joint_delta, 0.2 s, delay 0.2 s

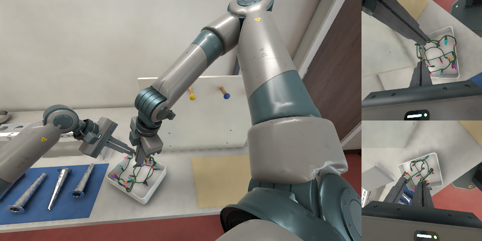R joints -51 141 48 141 81 -47 14, 462 -145 158, 24 21 -95, -97 10 -22, 3. L joints 70 12 -65 98 -94 82 -83, 542 -139 137, -13 -53 -84, -34 82 -47, 3. Torso joints 657. Camera 122 -57 594, 60 -50 -62, -64 -77 0

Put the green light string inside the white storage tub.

R428532466497342532359497 L446534465519448456363497
